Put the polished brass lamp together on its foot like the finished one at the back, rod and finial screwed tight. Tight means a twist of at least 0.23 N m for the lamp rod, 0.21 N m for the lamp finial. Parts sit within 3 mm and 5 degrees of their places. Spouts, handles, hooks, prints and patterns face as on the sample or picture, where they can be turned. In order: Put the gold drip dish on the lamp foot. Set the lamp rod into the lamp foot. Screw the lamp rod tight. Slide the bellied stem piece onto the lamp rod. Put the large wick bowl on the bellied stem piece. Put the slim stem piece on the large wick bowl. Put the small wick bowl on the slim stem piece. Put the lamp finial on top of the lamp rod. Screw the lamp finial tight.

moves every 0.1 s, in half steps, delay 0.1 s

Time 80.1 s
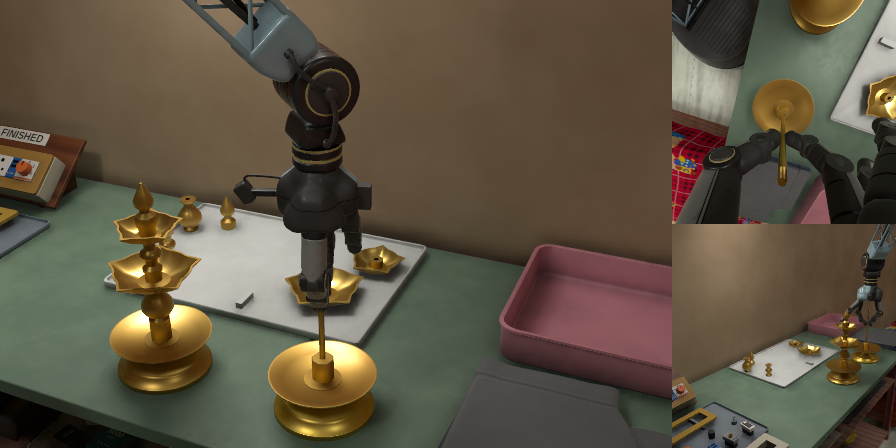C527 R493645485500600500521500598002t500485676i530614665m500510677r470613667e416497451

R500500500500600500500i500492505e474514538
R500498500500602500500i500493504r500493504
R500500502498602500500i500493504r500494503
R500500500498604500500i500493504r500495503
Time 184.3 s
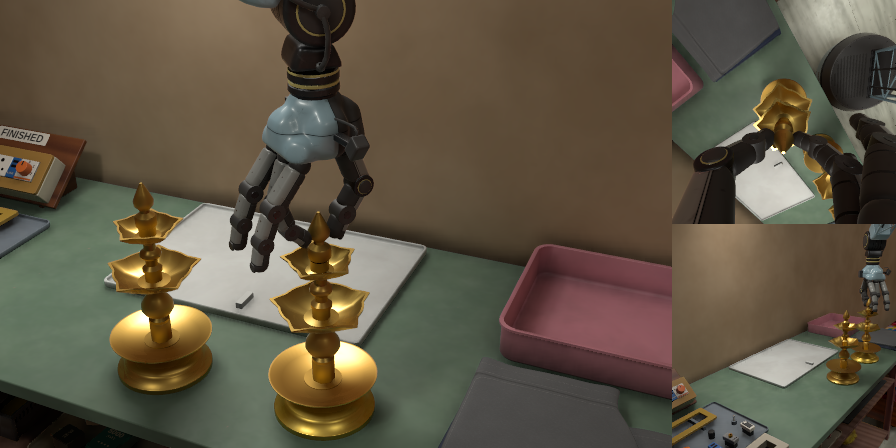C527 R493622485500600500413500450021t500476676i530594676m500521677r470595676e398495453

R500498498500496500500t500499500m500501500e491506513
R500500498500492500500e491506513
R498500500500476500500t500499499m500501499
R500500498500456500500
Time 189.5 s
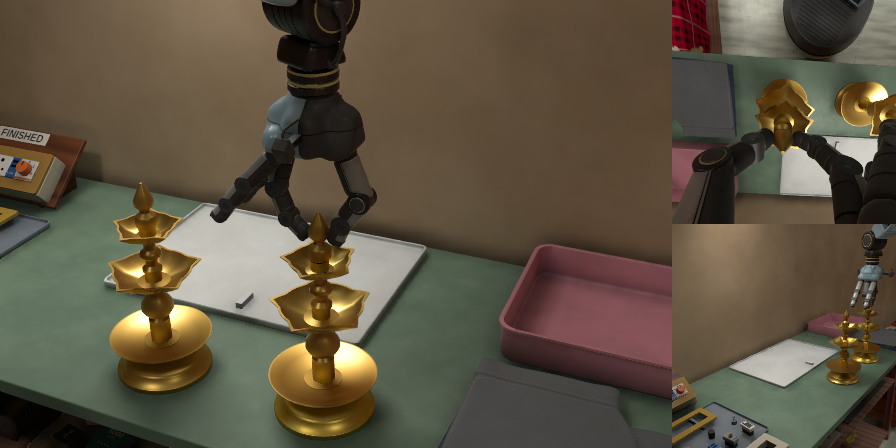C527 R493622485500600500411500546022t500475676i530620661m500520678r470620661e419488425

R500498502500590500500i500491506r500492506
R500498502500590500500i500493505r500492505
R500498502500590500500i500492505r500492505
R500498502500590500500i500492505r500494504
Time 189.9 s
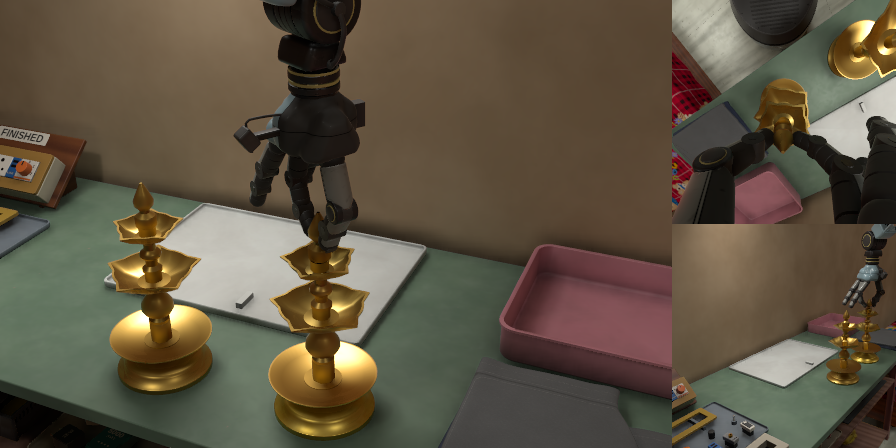C527 R493622486500600500464500593022t500475676i530610669m500520678r470608670e417489427

R500498500500590500500r500493504
R500498500500590500500i500495503r500495503
R502498500500592500500
R502498500500592500500r500498501
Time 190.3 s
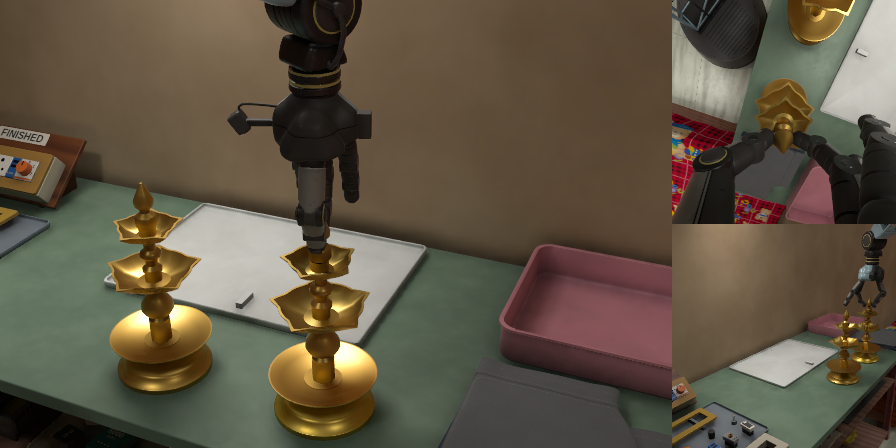C527 R493622486500600500519500598022t500475676i530603673m500520678r470602674e416489429

R500498500500590500500e486502517
R500498500500590500500
R500498500500590500500
R502498500500590500500
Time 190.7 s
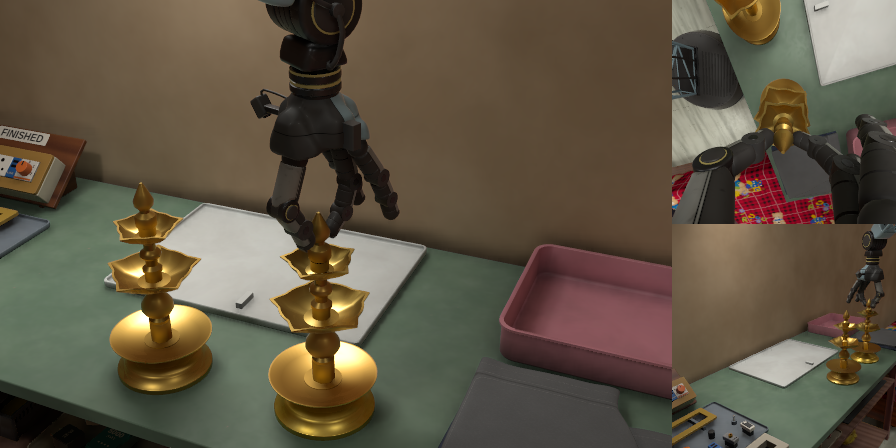C527 R493622485500600500575500567022t500475676i530601674m500520678r470600675e413489432

R502500500500590500500m500479491r500499500
R500500500500592500500
R500498500500592500500r500498501
R500500500500594500500r500497501
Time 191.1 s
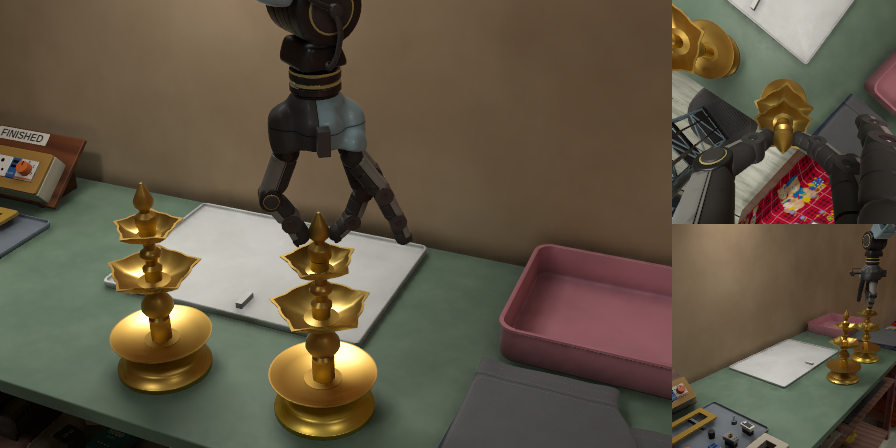C527 R493622485500600500600500508022t500475676i530601674m500520678r470599675e411489434

R500500500500594502500
R500498500500594502500
R500500500498594500500e484506525
R500498500500594500500
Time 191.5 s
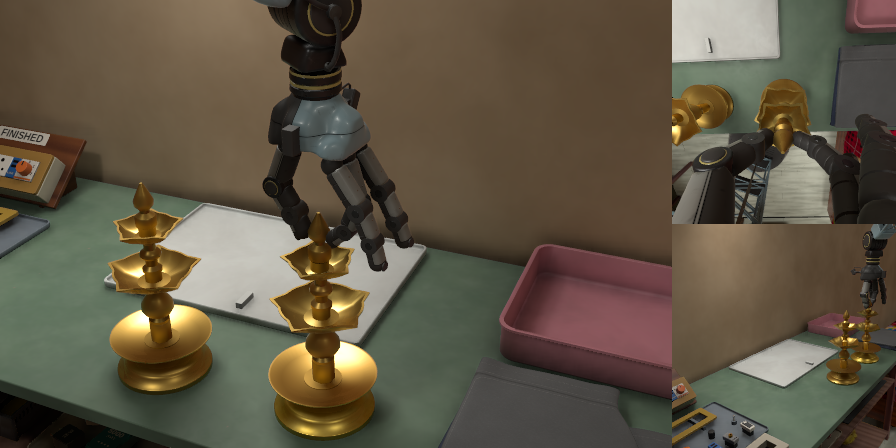C527 R493622485500600500578500438022t500475676i530601674m500520678r470595676e408490439

R500498500500594500500
R500500498500594500500
R500500498500594500500
R500500500500596500500
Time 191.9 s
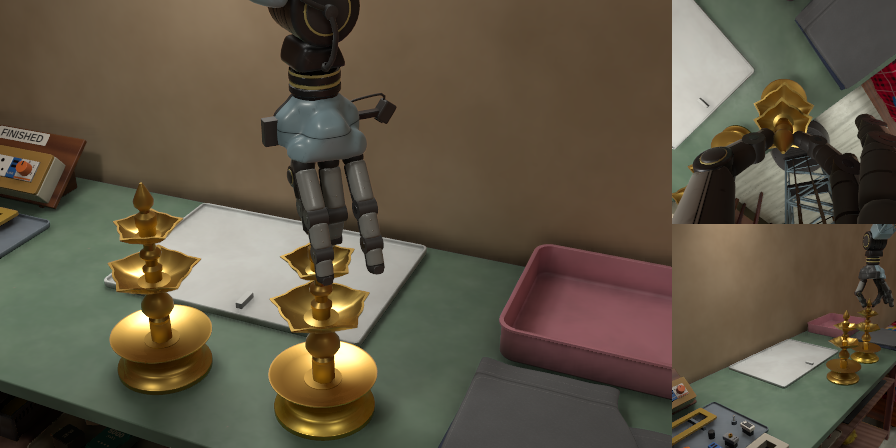C527 R493622485500600500531500405022t500476676i530601674m500521678r470595676e406491442

R500500500500596500500
R498500500500596500500e476512536
R498500500500596500500
R498500500500598502500
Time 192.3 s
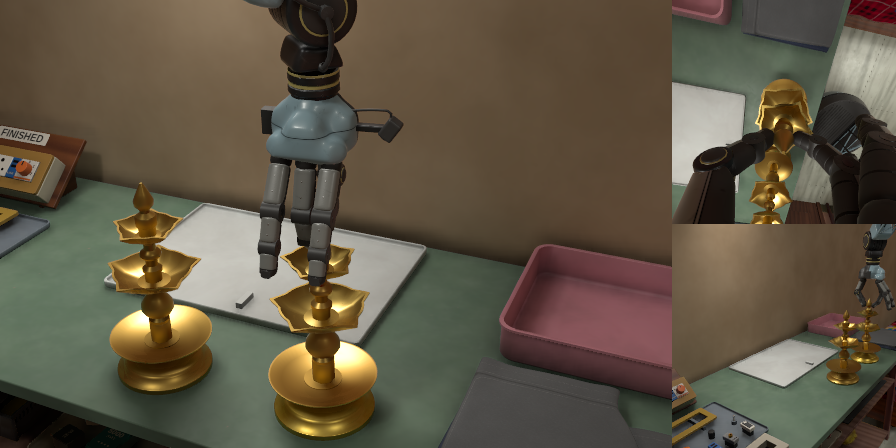C527 R493622485500600500456500410021t500476676i530601674m500521678r470595676e400493450

R498500500500598502500
R500500500500584500500
R498498500498548500500
hold
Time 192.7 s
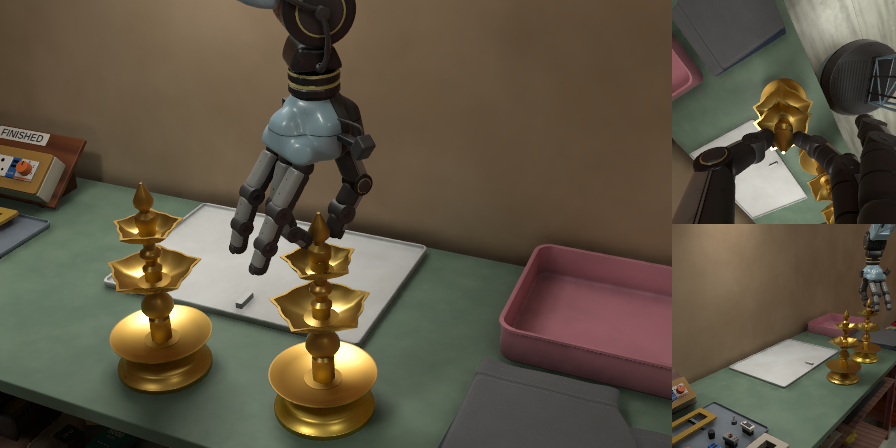C527 R493622485500600500414500450021t500476676i530601674m500521678r470595676e397496455

R500500500500500500500
hold
hold
Rt500509497m500487495r500499500e496502504
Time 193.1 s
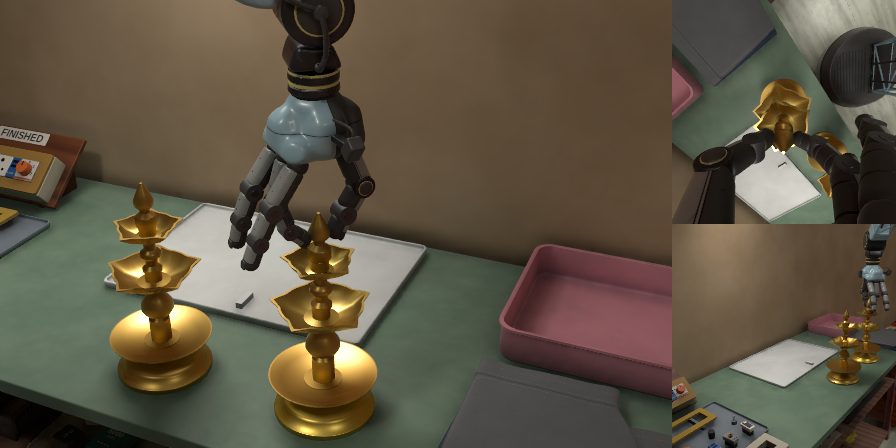C527 R493622485500600500410500456021t500476676i530601674m500521678r470595676e396497456

R498500500500498500500t500502500m500498500r500499500e493506511
Rt500499500m500501500r500501500e491508515
R498500500500494500500r500501500e493506513
R500500500500476500500t500500499m500501500
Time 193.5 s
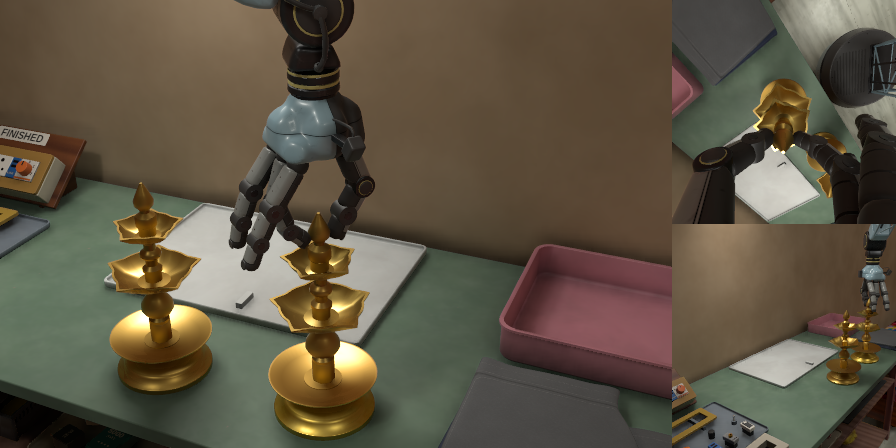C527 R493622485500600500411500455025t500474676i530601674m500522678r470596676e395498459

R500500500500456500500t500500499
R502500498500430500500t500496500m500504500
R500500498500412500500t500495500i500511493m500506500r500513493
R500498498500402500500i500517489m500505500r500517491
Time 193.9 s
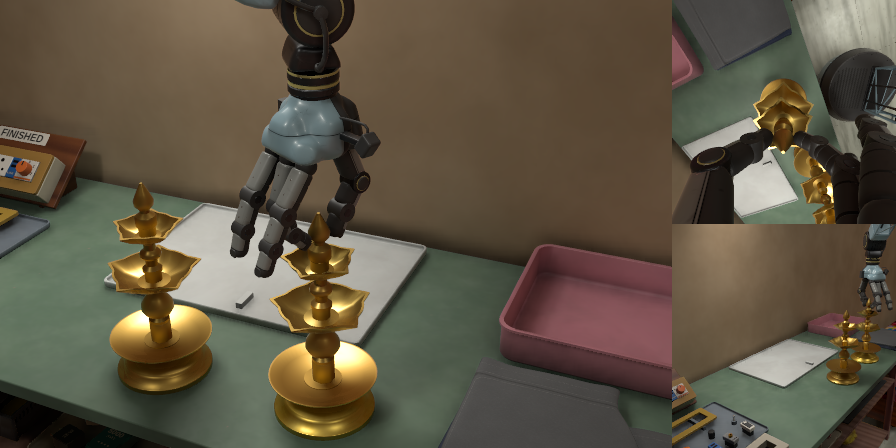C527 R493622485500600500427500431027t500473676i530601674m500523678r470596676e397496455

R500498498500400500500t500498500i500518487r500520488
R502498498502400500500r500515489
R502500500502402500500t500501500i500505496
R502500500500404500500i500507493r500505496
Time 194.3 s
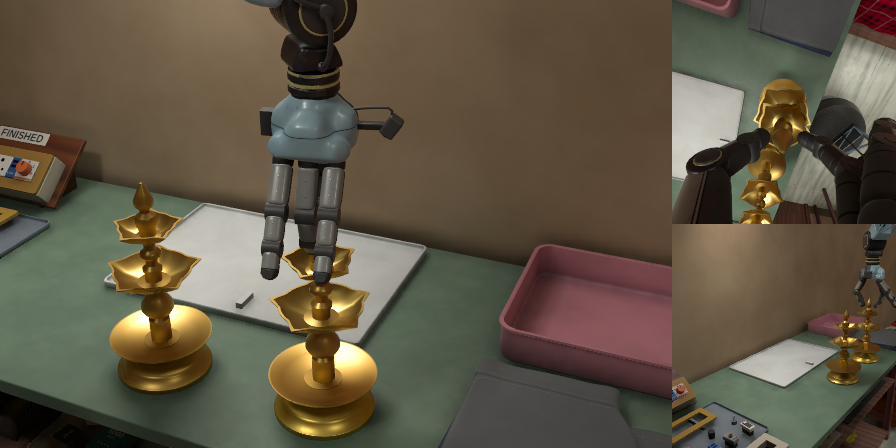C527 R493622485500600500490500401036t500469676i530617664m500528678r470617663e402493447

R500500500500406500500i500509492
R500500500500406500500i500505496
R502500500502406500500i500503497r500505496
R502498500502406500500i500503497r500504496
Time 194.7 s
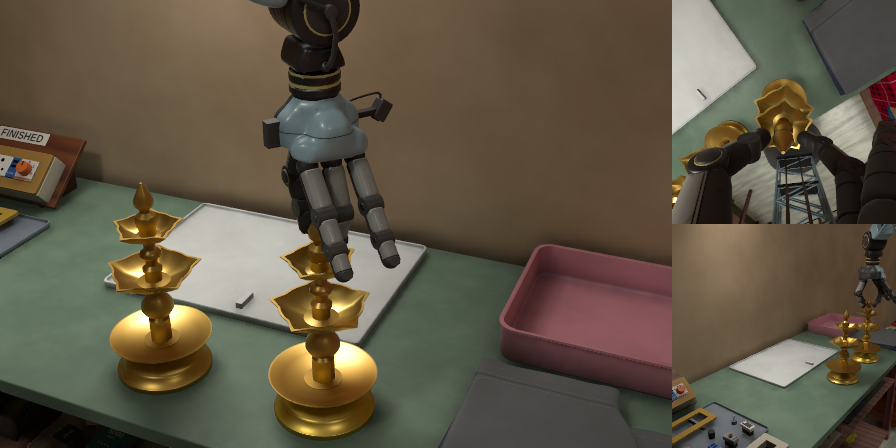C527 R493622485500600499555500416035t500470676i530621660m500528678r470621661e406491442

R500500500500408500500
R500500500500408500500e509498487
R500500502500408500500
R500498502500408500500
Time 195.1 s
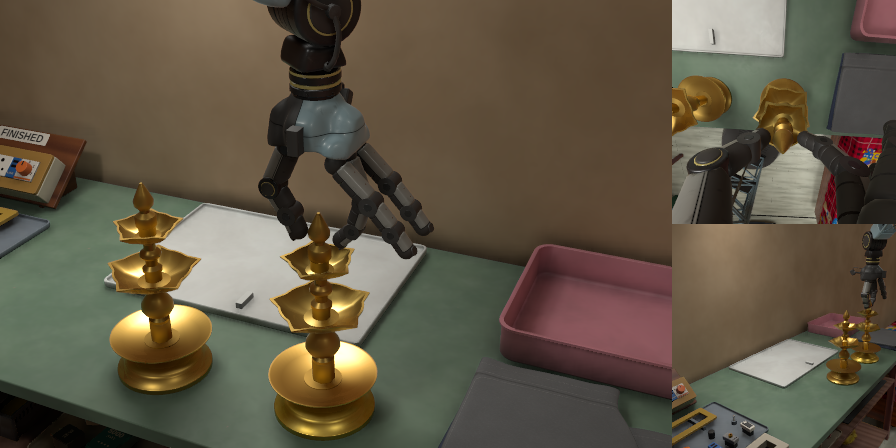C527 R494622485500600500597500476035t500470676i530624657m500528678r470624657e410490437

R500498500500410500500
R500500500502410500500
R500500500502408500500
R500500500500408500500
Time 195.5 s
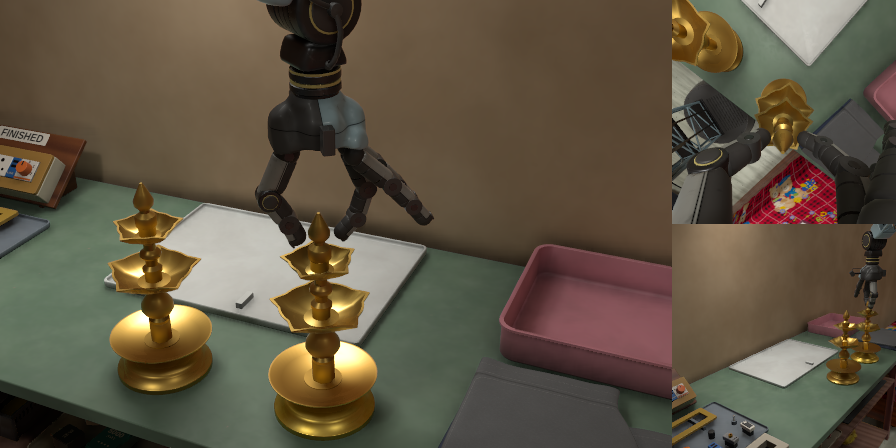C527 R494622486500600500595500532035t500470676i530624657m500528678r470624657e412489434

R498500500500408500500
R498500502500408500500
R500500500500410500500
R500498500500410500500
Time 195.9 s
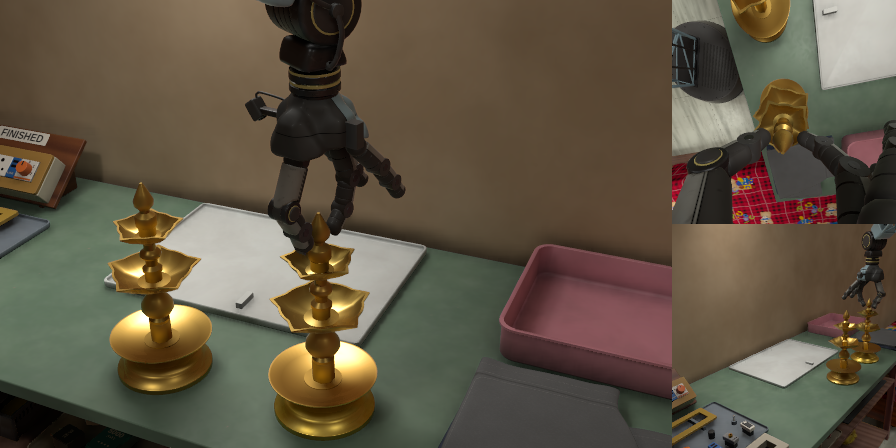C527 R493622486500600500555500584035t500470676i530624657m500528678r470624657e414489431

R500500500500408500500
R498500500502408500500
R498500500500408500500e505500492
R500500500500408500500
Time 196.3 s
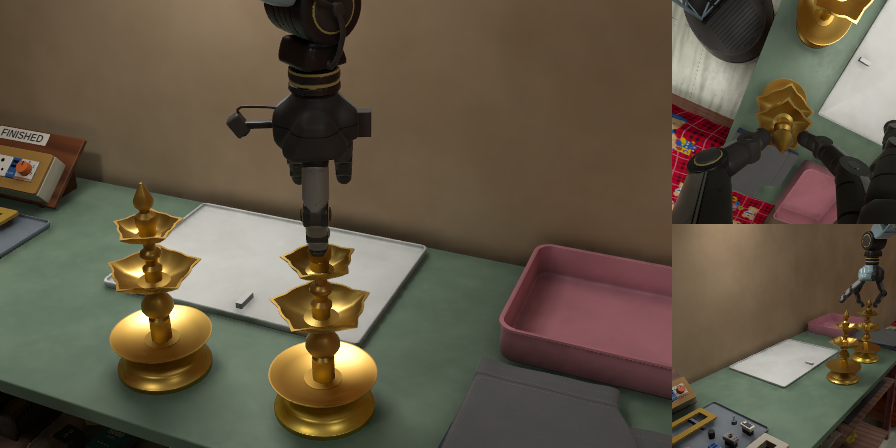C527 R493622486500600500493500600035t500470676i530624657m500528678r470625657e416489429

R500500500500408500500
R500500498500410500500
R498500498500410500500
R498500500500408500500
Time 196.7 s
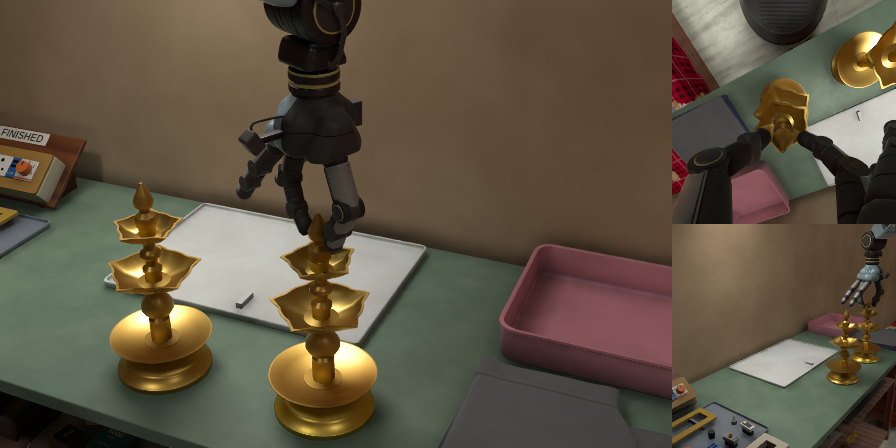C527 R493622485500600500433500575035t500470676i530624657m500528678r470625657e418489427

R500500500500416500500
R500500498500448500500
hold
hold
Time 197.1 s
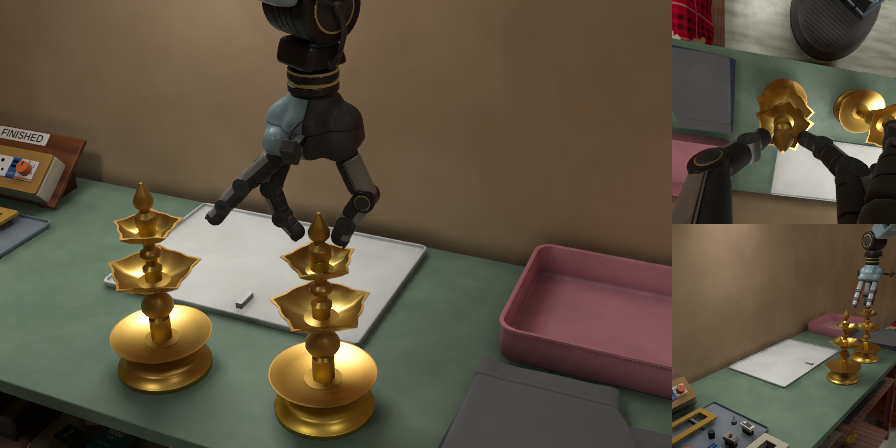C527 R493622485500600499404500529035t500470676i530624657m500528678r470625657e419489424

hold
R500500500500504500500t500502500m500498500
R500500500500506500500t500505500m500495500
R500500500502506500500m500495500
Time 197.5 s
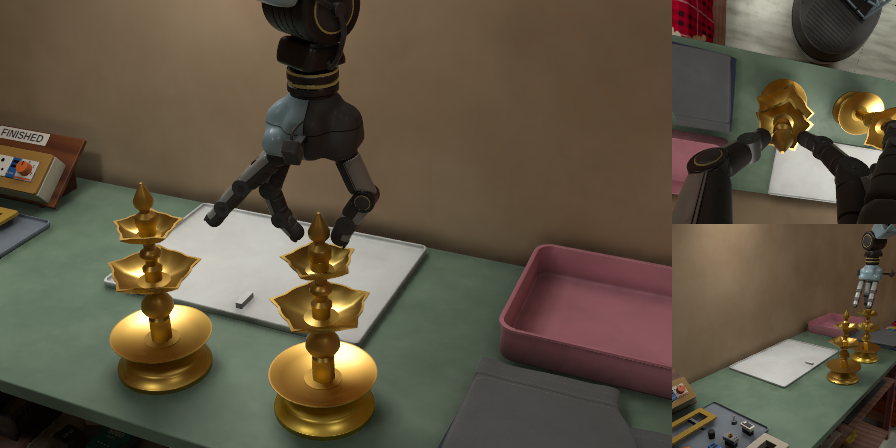C527 R493622485500600499404500529035t500470676i530624657m500528678r470625657e419489425

R500500500502506500500t500505500m500495500
R500498500500508500500t500499500m500495500
R500500500500510500500t500499500m500495500
R500500500500526500500m500498500
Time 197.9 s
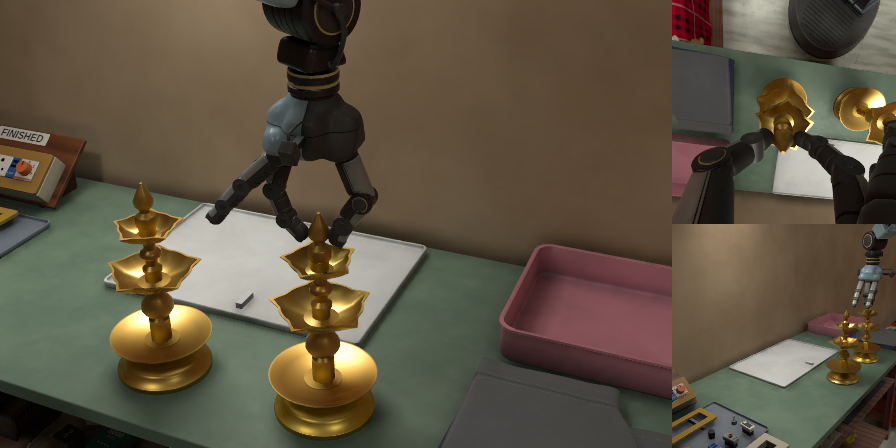C527 R493622485500600500406500534026t500473676i530624657m500522678r470625657e419489424

R500500500500544500500t500507498i500498502m500493497r500498502
R502500500500566500500t500513496i500493506m500485494r500494505
R502500500500582500500t500517494m500479491r500493506
R502498500500590500500t500515495i500492506r500492506
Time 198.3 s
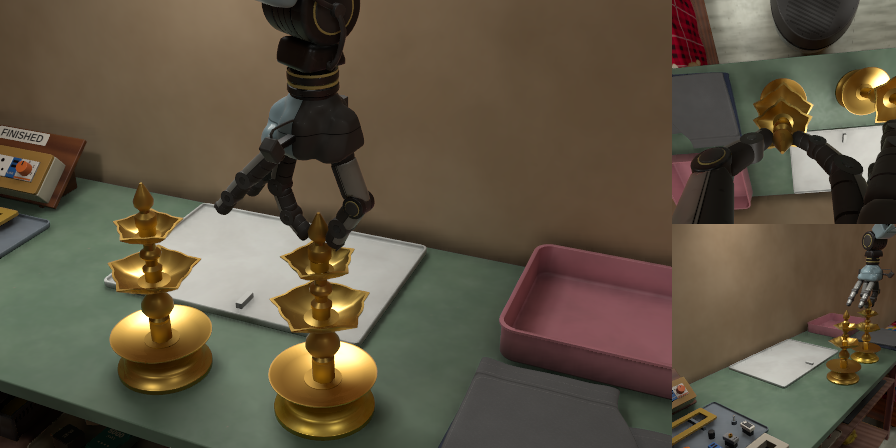C527 R493622485500600500419500559023t500474676i530622659m500520678r470623659e418489425

R502498502500592500500t500515495i500492506m500479491r500492506e488502519
R502498502500592500500i500492506r500492506
R500498502500592500500i500492505r500492505
R502498500500590500500i500492505r500492505
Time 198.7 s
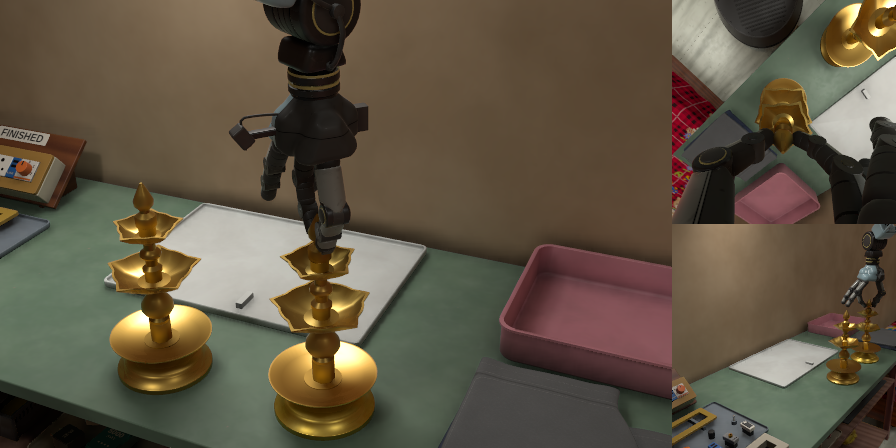C527 R493622486500600500472500596021t500475676i530612667m500520678r470613666e416489428

R502498500500590500500i500492505r500492505
R502498500500590500500i500492505r500492505
R502498500500592502500i500493504r500492504
R502498500500592502500
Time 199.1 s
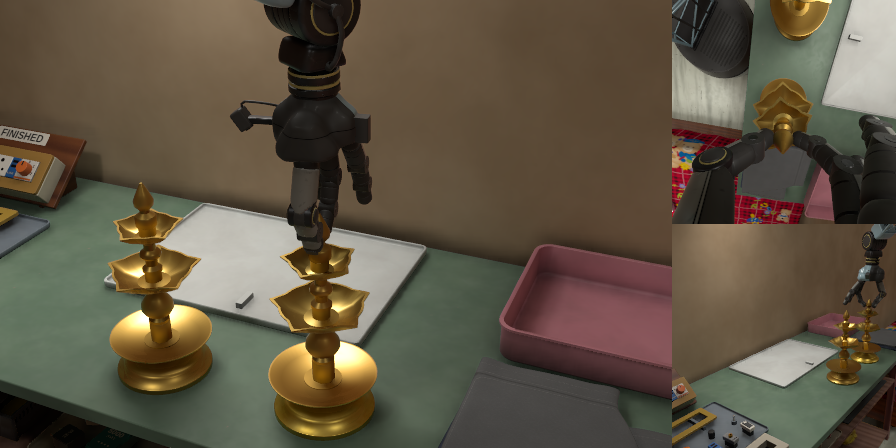C527 R493622486500600500535500594021t500475676i530603673m500520678r470603672e414489431

R502498500500592500500r500495502
R500498500500590500500
R500498500500590500500
R500500500500590500500
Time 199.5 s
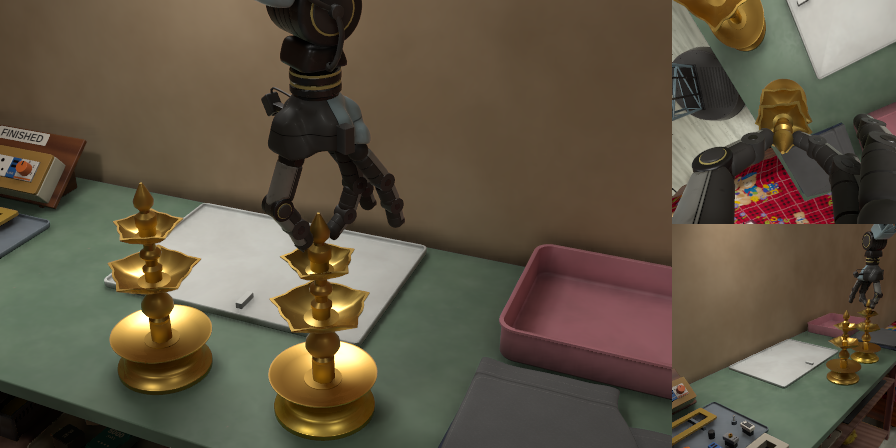C527 R493622485500600500585500553021t500475676i530599675m500520678r470596675e413489433

R500500498500592500500i500498500r500498501e484504521
R500498498500592500500
R500498500500592500500i500498501
R500500498500592500500
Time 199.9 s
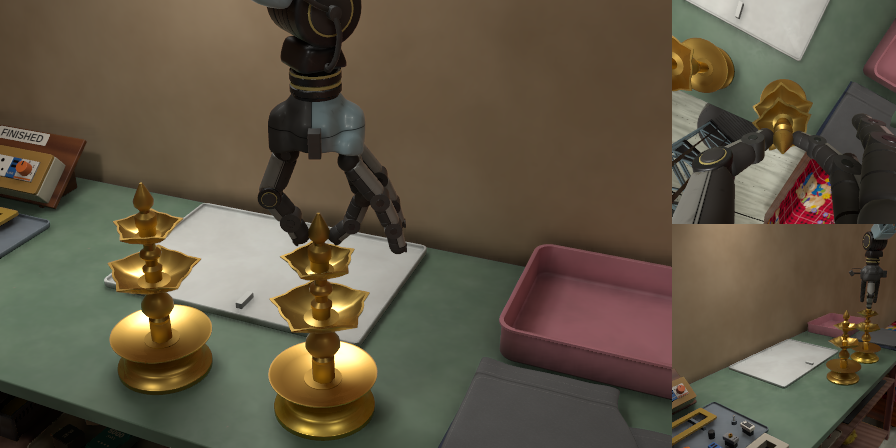C527 R494622485500600500600500490021t500475676i530596675m500520678r470595676e410490437

R500500500500594502500
R500498500500594502500
R500498500500596500500
R500500500498596500500
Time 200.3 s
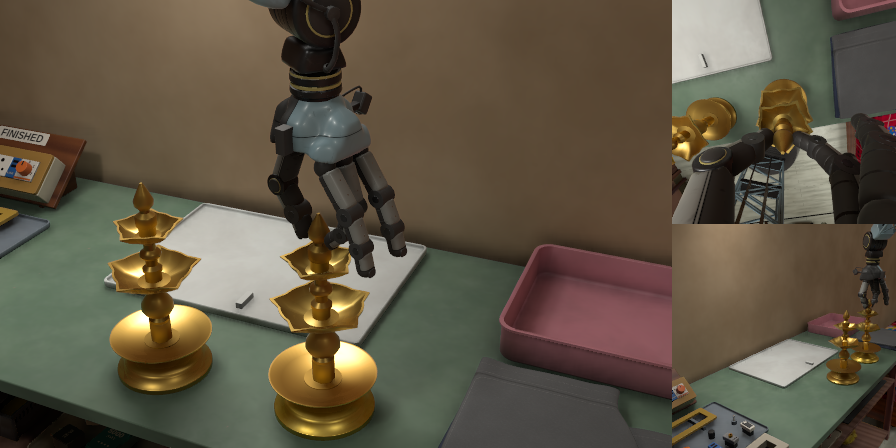C527 R493623485500600500572501431021t500475676i530596676m500520678r470595676e407491440

R500500500500594500500
R500500500500594500500e479508528
R498498498500596500500
R500500500500598500500
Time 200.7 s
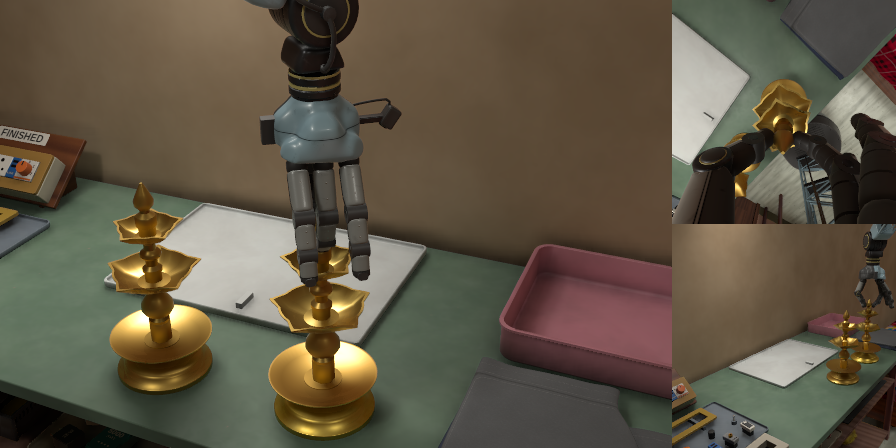C527 R493623485500600500504500400021t500475676i530596676m500520678r470595676e403493447

R500500500500600500500
R498500500500600500500
R500500502500600502500
R500500500500602500500e471524549
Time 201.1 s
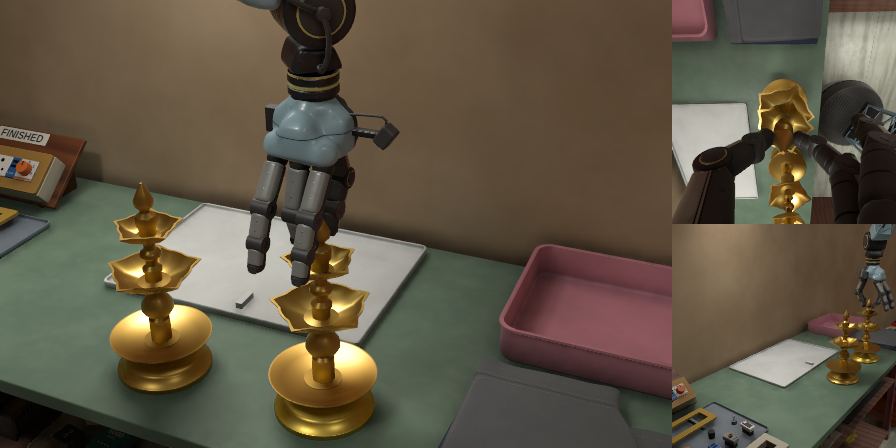C527 R493623485500600500438500422021t500476676i530596676m500520678r470595676e398495454

R500500500500580500500
R498500500500542500500
R500500500
hold
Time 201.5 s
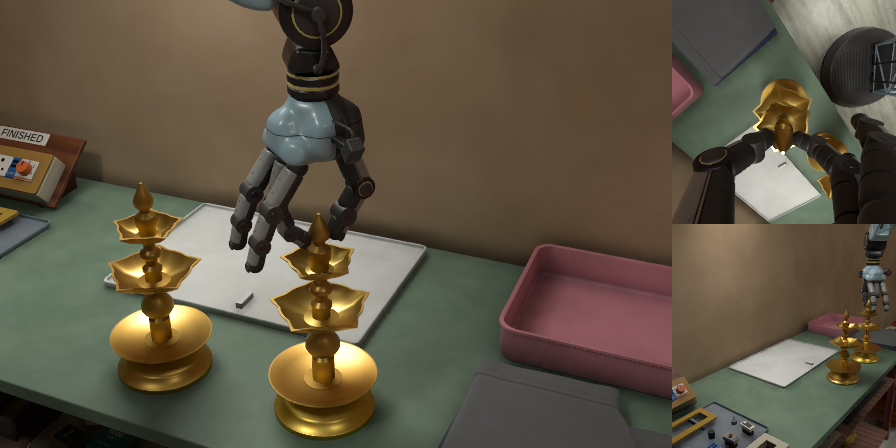C527 R493623485500600500410500457021t500476676i530596676m500520678r470595676e395498459

hold
Rt500507498m500489497e495504508
R500500500500498500500t500500501m500499500
Rt500499500m500501500e490508517
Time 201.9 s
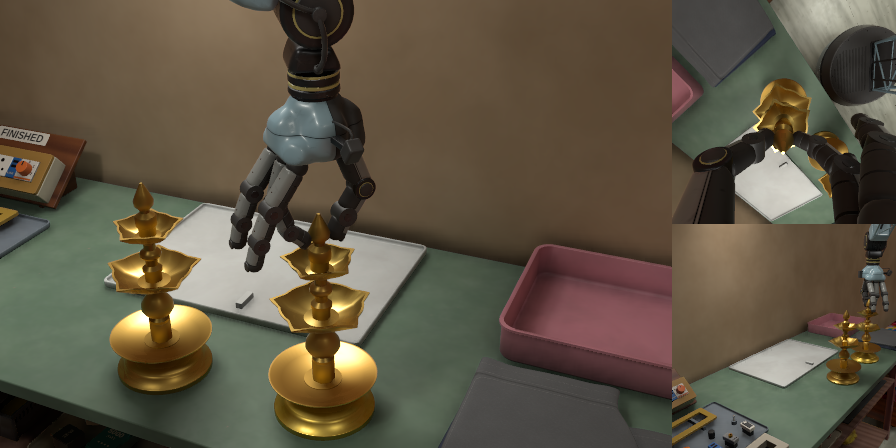C527 R493623485500600500410500457022t500476676i530596676m500520678r470595676e395498460

R500500500500494500500
R500500500500476500500t500499499m500500499e498500502
R500500498500456500500m500501500
R500500498500430500500t500495500i500502499m500505500r500502499
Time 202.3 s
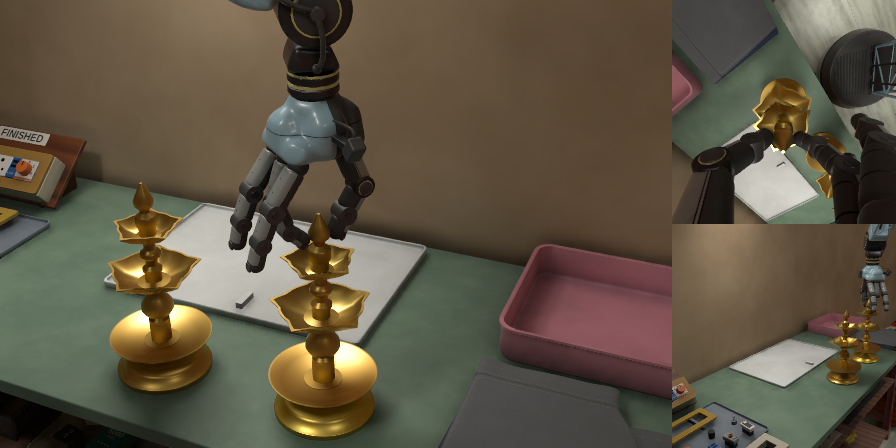C527 R493623485500600500413500451026t500474676i530596676m500522678r470595676e394499461

R500500498500410500500t500494500i500515492m500506500r500515492
R502498498500400500500t500496500i500517490r500517491
R502498498500400498500t500499500i500516490m500502500r500516490
R500498500500402500500t500501500i500513491r500515489
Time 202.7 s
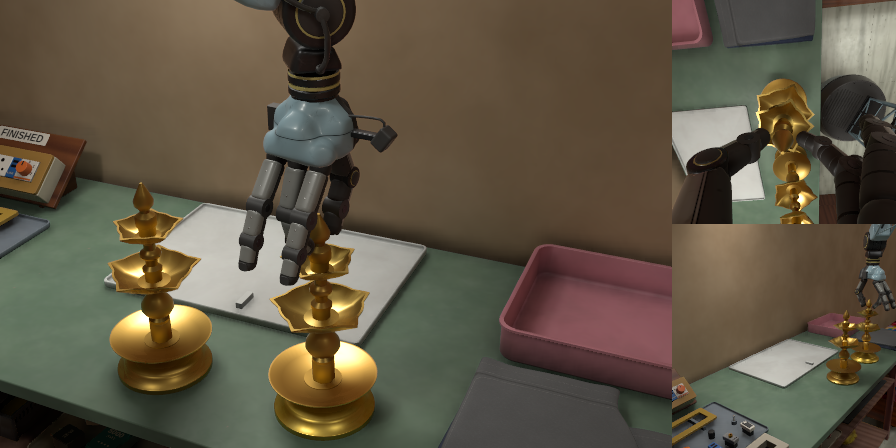C527 R493623485500600500463500407036t500469676i530610669m500528678r470609669e400494452

R500500500500402500500i500512491r500513490
R502500500502404500500i500509493
R500500500502404500500r500505496
R500498500500404500500
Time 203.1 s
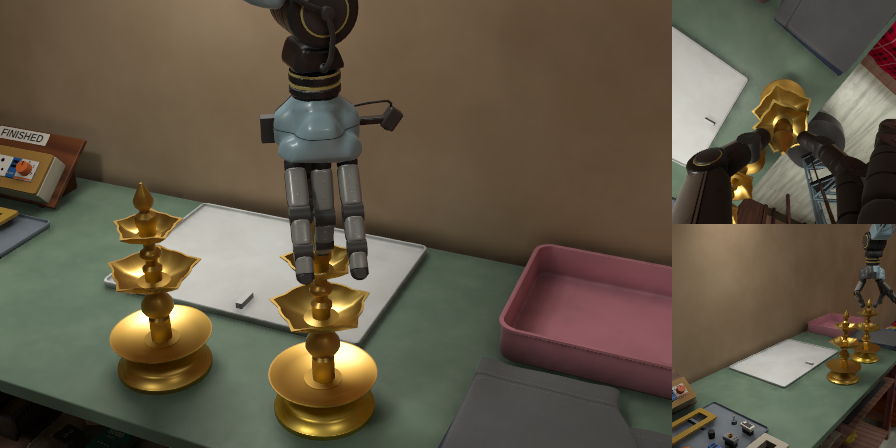C527 R493623485500600500531500405035t500470676i530623659m500528678r470623659e404492444

R502500500500404500500
R502500502500404500500i500501499r500501499
R502498500502406500500
R500498500500408500500
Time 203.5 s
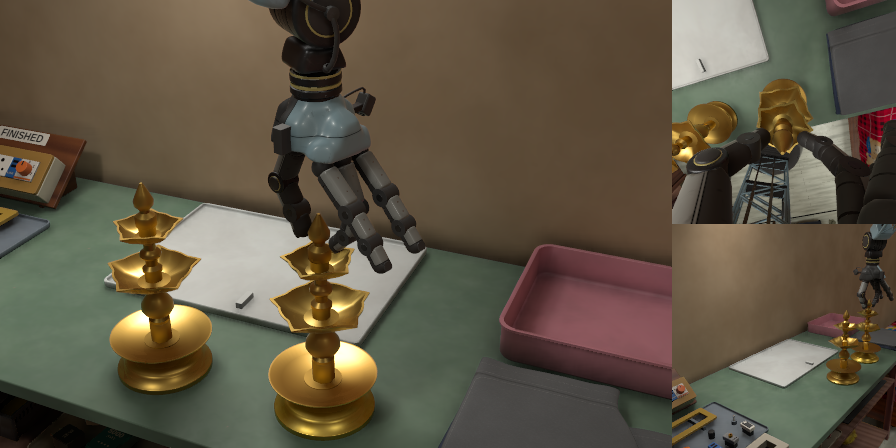C527 R494623485500600500579500439035t500470676i530624657m500528678r470624657e407491441

R500500500500408500500
R500500502500408500500e509498487
R500500500502408500500
R498500502500408500500
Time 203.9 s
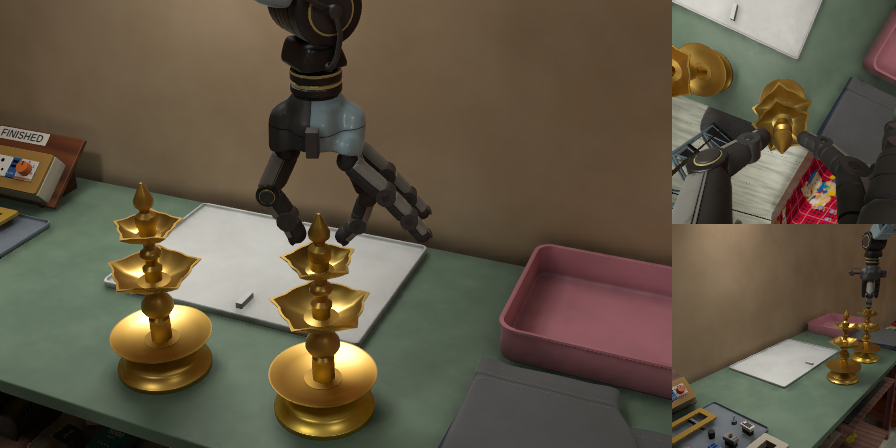C527 R494622485500600500600500509035t500470676i530625657m500528678r470625657e411490436

R500500500500408500500
R500500502500408500500
R500500500500408500500
R498500500500408500500
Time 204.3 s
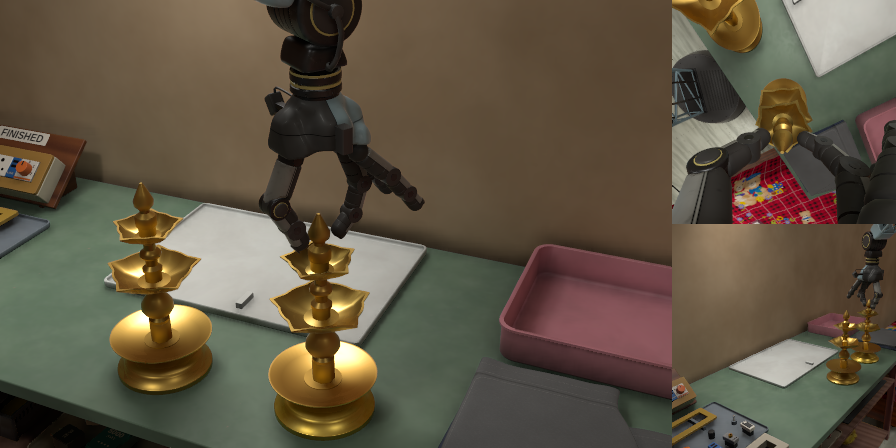C527 R494623486500600500578500562035t500470676i530625657m500528678r470625657e412490434

R498500500500408500500
R500500500502410500500
R500500500502410500500
R498498500500408500500e505498492
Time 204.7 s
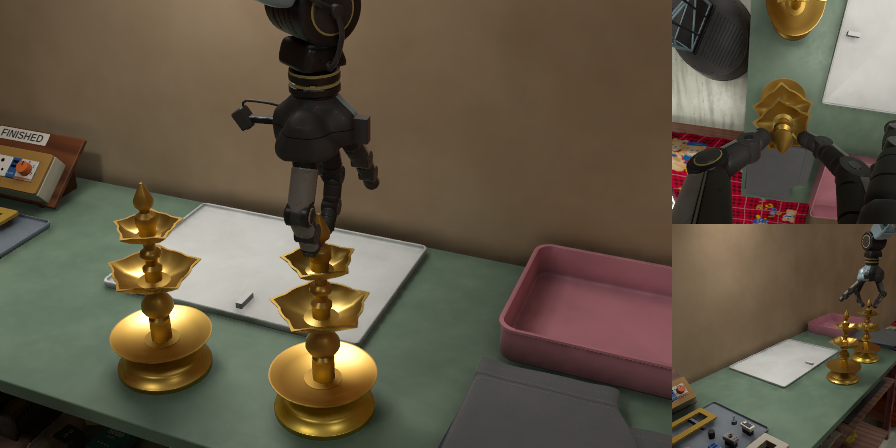C527 R493623486500600500524500597035t500470676i530625657m500528678r470625657e415489431

R498498500500408500500
R498500502500408500500
R500500498500408500500
R500500498500408500500
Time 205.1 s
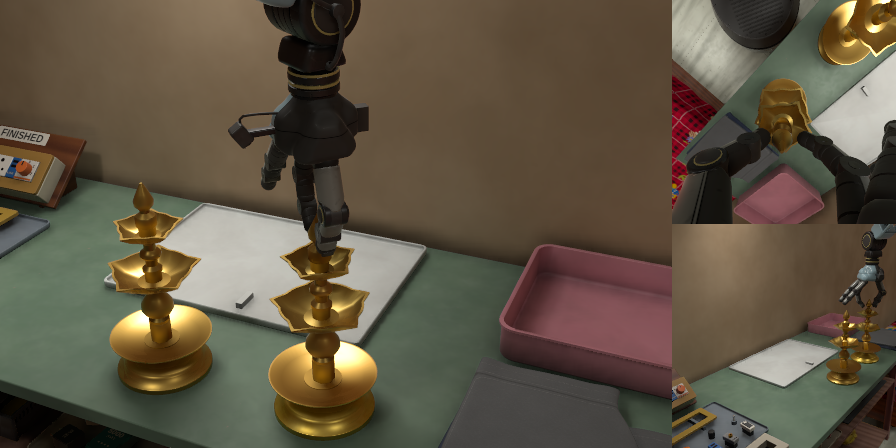C527 R493622486500600500460500592035t500470676i530625657m500528678r470625657e416489429

R498500500500408500500
R500500500500428500500
R500500498500462500500
R500500500
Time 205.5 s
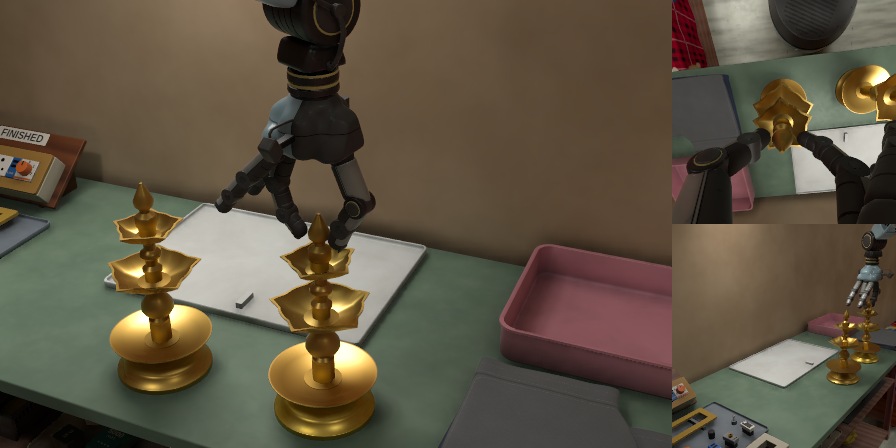C527 R493622485500600500413500549035t500470676i530625657m500528678r470625657e418489426

hold
hold
R500500500500504500500t500503500m500497500
R500500498500508500500t500505500m500495500
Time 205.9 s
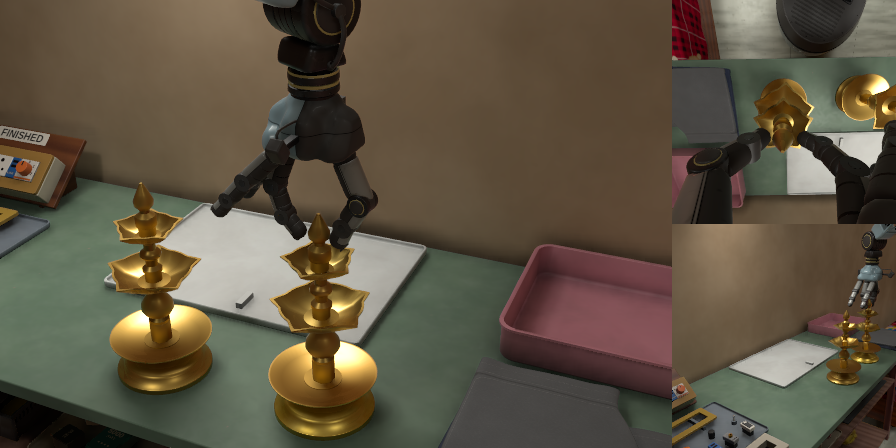C527 R493623486500600500412500547035t500470676i530625657m500528678r470625657e418489426

R500500500500510500500t500505500
R500500500500510500500t500505500m500495500
R500500500500508498500t500499500m500495500
R500500500500510498500t500499500m500495500
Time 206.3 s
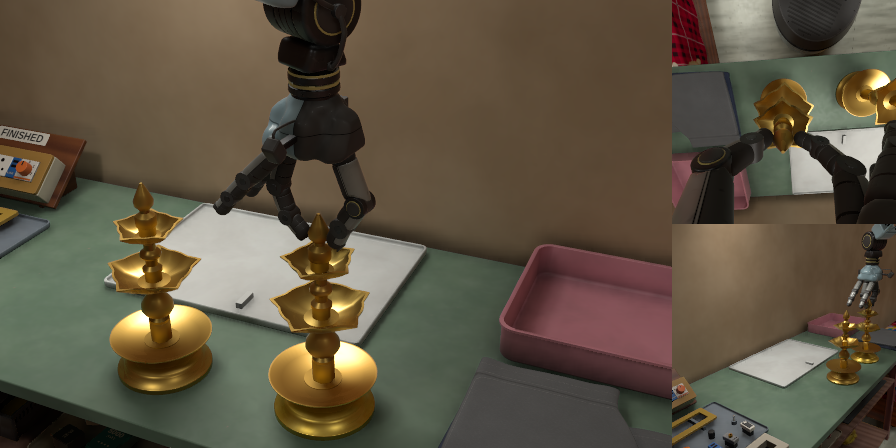C527 R493623485500600500415500552026t500474676i530625657m500523678r470625657e418489426

R500500500500526500500t500506498i500499501m500493497r500499501
R500500500500546502500t500519494i500494505m500477490r500495505
R502500500500566500500t500529488i500493506m500463480r500493506
R500498500500580500500t500530486i500492506m500459477r500493506
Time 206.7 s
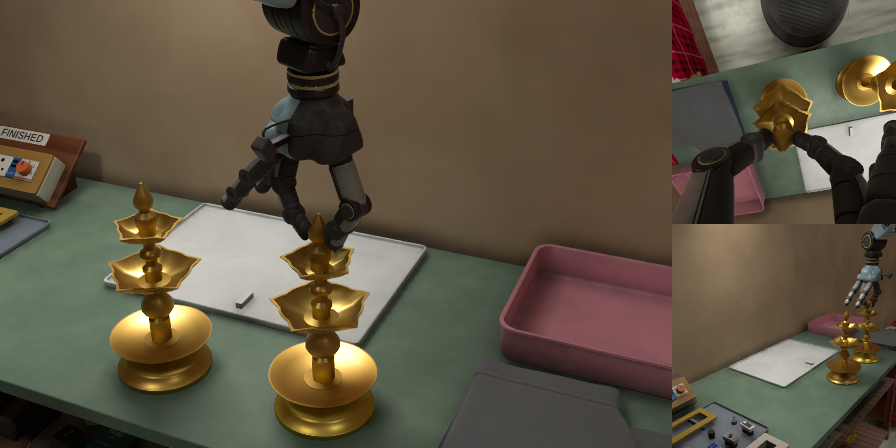C527 R493623486500600500426500567022t500475676i530623658m500520677r470624658e418489427

R500498500500588500500t500530486i500492506m500458477r500492506
R500498500500590500500i500492506r500492506
R500498502500590500500i500492505r500492506e486502517
R500498502500590500500i500492505r500492505
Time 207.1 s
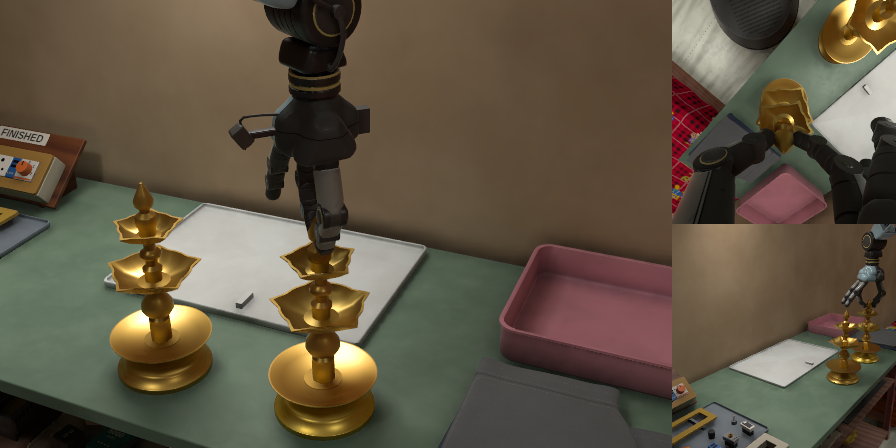C527 R493623485500600500477500597020t500477675i530613666m500520677r470614666e416489429

R500498502500592500500i500492505r500492505
R502498500500594500500i500492505r500493504
R502498500500594500500i500492505r500493504
R502498500500594500500
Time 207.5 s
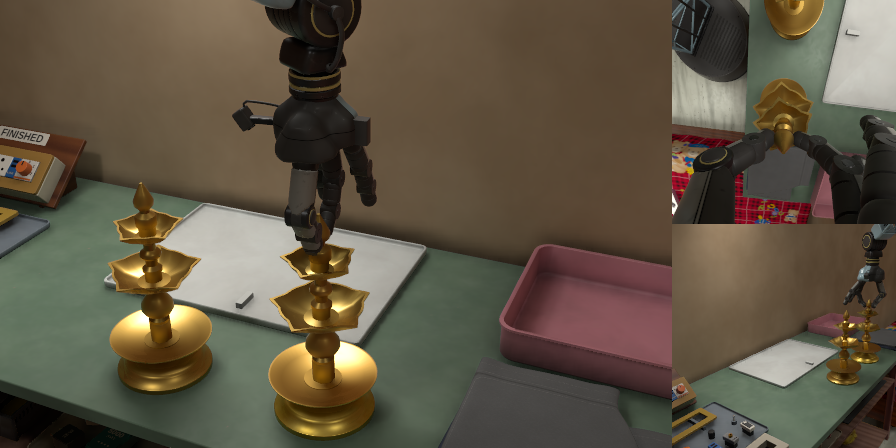C527 R493623485500600500541500591020t500476675i530604672m500520677r470605672e414489432

R502498500500592500500
R502498500500592500500i500499500r500497501
R502498500500594500500
R502498500500594500500e484504523
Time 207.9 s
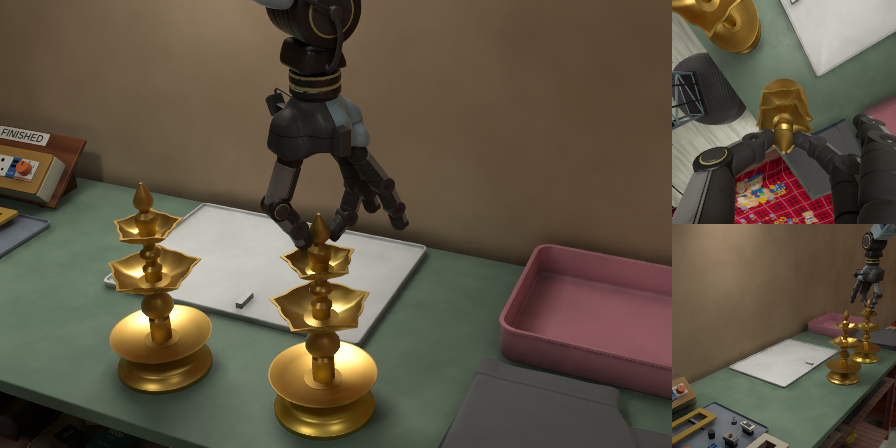C527 R493623485500600500589500546020t500476675i530598675m500520677r470599675e412490434

R502498500500594500500i500498501r500497501
R502498500500592500500
R502498500500592500500
R502498500500582500500
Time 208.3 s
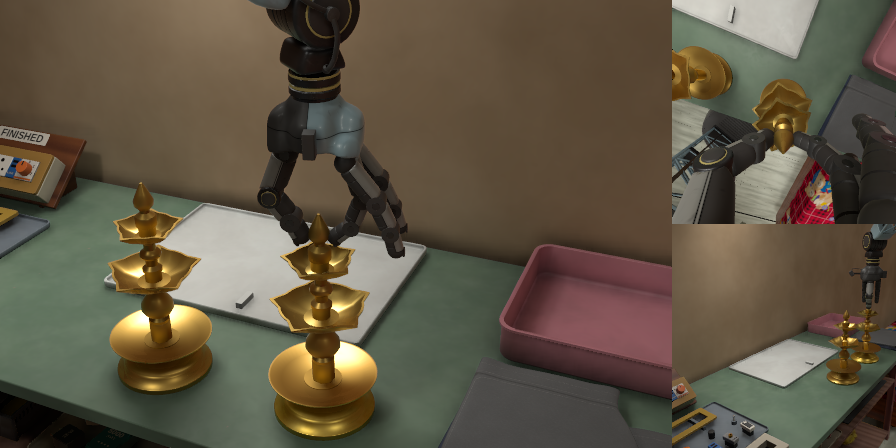C527 R493623485500600500598500482020t500476675i530597676m500520677r470596676e409490438

R502498500500550500500
hold
hold
R502498500500500500500
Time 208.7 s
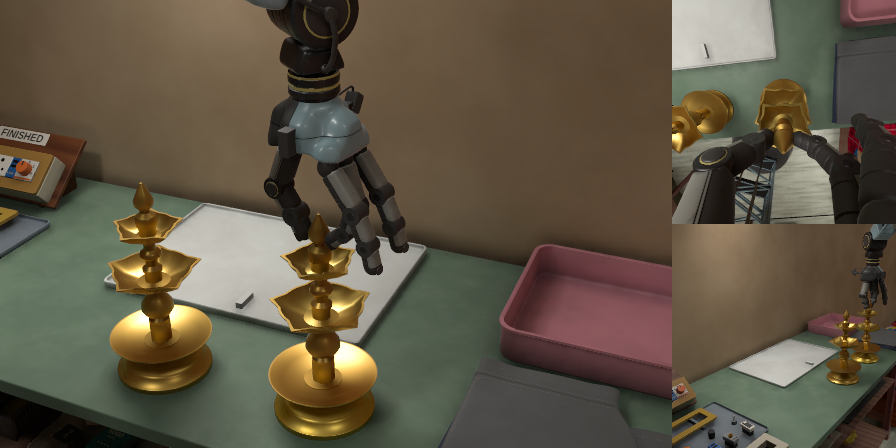C527 R493623485500600500584500446020t500476675i530596676m500520677r470595676e407491440

R502502500500508500500
R502508498500518500500
R502514498500526500500
R502518498500528500500
